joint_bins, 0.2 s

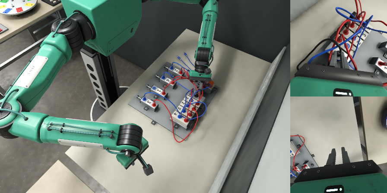R joints 90 69 -93 100 90 -86 38, 565 -440 214, 1 1 -100, -12 -99 -1, 20. L joints 78 43 -104 107 67 -38 13, 582 90 84, 29 -48 -83, -86 -52 0, 11. Torso joints 736. Base. Camera 731 -589 956, -35 45 -82, 80 60 -1

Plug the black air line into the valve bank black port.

128 128 128 127 128 128 128 45 129 123 126 124 130 121 128 0 128 128 128 128
